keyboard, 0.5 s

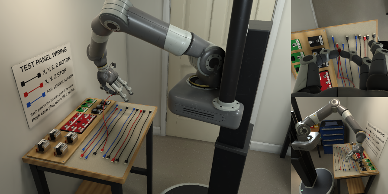R -186 588 1200, 24 95 20, 88 -12 -47, 2, tips 0 -14 158, 30 95 176, 0 11 160, -30 95 176. Base. Camera 694, 0 45 89, 100 1 0

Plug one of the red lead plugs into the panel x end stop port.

> a89 r3 s11 k17 q3 j10 x2 thumb 0 2 -2 middle 0 -3 -3 ring 0 -1 1
